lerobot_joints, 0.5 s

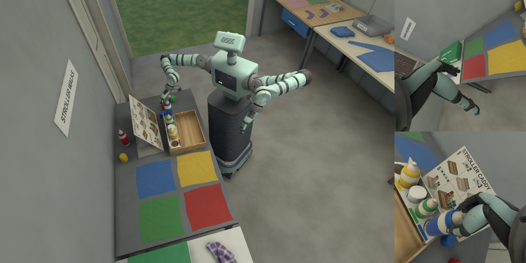R joints 52 81 -40 132 88 -104 111, 443 -281 230, 0 0 -100, 96 -26 0, 37, tips 14 10 104, 18 60 105, 3 59 105. L joints 30 125 -11 117 128 -66 48, 415 379 397, 0 0 -100, -100 0 0, 81, tips 13 10 103, 18 -89 104, 3 -90 105. Torso joints 272. Base. Camera 1166 745 1356, -45 -46 -77, -65 76 -7
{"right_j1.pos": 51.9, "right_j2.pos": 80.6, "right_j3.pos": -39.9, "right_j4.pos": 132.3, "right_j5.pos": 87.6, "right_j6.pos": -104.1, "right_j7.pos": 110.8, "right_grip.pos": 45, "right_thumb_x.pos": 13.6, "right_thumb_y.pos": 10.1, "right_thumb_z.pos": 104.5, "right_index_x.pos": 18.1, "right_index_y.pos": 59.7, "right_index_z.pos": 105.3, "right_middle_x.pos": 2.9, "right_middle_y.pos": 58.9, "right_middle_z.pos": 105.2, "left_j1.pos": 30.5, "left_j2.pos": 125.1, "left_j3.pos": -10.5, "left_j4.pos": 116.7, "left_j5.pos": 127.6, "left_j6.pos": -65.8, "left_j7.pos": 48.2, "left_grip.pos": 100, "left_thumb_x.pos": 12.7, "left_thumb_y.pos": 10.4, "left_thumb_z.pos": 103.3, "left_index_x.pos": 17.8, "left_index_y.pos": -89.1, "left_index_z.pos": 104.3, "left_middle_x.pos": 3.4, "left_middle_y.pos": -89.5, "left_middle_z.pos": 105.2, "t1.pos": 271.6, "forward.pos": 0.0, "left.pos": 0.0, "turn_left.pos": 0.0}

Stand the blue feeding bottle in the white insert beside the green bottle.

{"right_j1.pos": 49.8, "right_j2.pos": 77.9, "right_j3.pos": -41.1, "right_j4.pos": 129.4, "right_j5.pos": 82.6, "right_j6.pos": -101.9, "right_j7.pos": 108.5, "right_grip.pos": 27, "right_thumb_x.pos": 14.7, "right_thumb_y.pos": 38.8, "right_thumb_z.pos": 97.4, "right_index_x.pos": 17.0, "right_index_y.pos": 40.4, "right_index_z.pos": 99.3, "right_middle_x.pos": 4.1, "right_middle_y.pos": 49.0, "right_middle_z.pos": 101.2, "left_j1.pos": 30.6, "left_j2.pos": 125.1, "left_j3.pos": -10.8, "left_j4.pos": 116.7, "left_j5.pos": 127.7, "left_j6.pos": -65.8, "left_j7.pos": 48.1, "left_grip.pos": 100, "left_thumb_x.pos": 12.7, "left_thumb_y.pos": 10.4, "left_thumb_z.pos": 103.3, "left_index_x.pos": 17.8, "left_index_y.pos": -89.1, "left_index_z.pos": 104.3, "left_middle_x.pos": 3.4, "left_middle_y.pos": -89.5, "left_middle_z.pos": 105.2, "t1.pos": 271.6, "forward.pos": -0.1, "left.pos": -0.1, "turn_left.pos": 0.0}
